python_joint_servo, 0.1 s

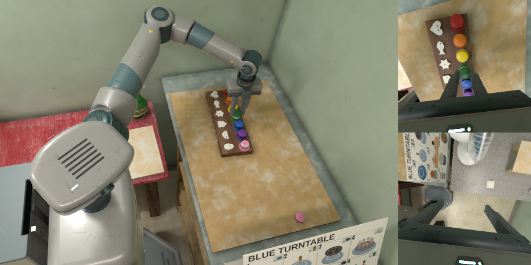R joints 14 134 11 97 138 -107 13, 344 -494 1341, 0 0 -100, 0 -100 0, 128. L joints 115 61 -121 102 -80 79 123, 575 423 944, 0 0 -100, 100 -7 0, 33. Torso joints 667. Base. Camera 167 -302 1888, 19 56 -81, 97 -24 6
right.servo_j([0.246, 2.334, 0.188, 1.695, 2.407, -1.859, 0.229])
right.gripper.move(0.128)
left.servo_j([2.007, 1.056, -2.118, 1.784, -1.394, 1.372, 2.153])
left.gripper.move(0.033)
torso.move(0.667)
base.move(0.000, 0.000, 0.000)

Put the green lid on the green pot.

left.servo_j([1.994, 1.057, -2.120, 1.781, -1.402, 1.360, 2.150])
left.gripper.move(0.029)
